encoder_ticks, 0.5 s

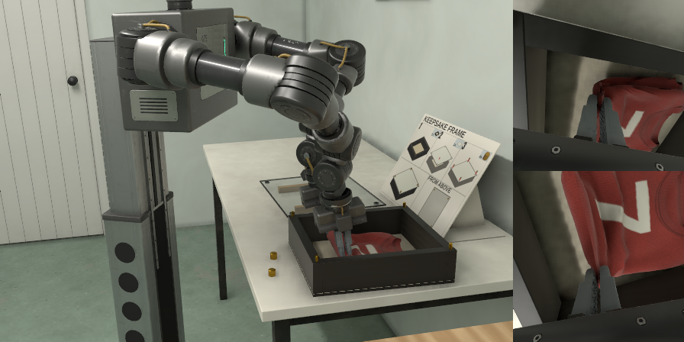R joints 85 19 -124 102 -45 -17 -126, 479 -124 71, 12 16 -98, 90 39 17, 6. L joints 82 -6 -121 98 -63 -23 126, 424 1 71, 20 -1 -98, 90 39 18, 6. Torso joints 852. Base. Camera 624 -1317 639, -27 92 -29, 96 27 -4
3011,2266,632,3208,1538,1853,616,6,2978,1983,670,3163,1330,1782,3485,6,852,0,0,2048

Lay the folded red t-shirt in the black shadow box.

2973,2275,616,3207,1566,1814,595,7,2941,1959,642,3139,1350,1755,3490,4,852,0,0,2048
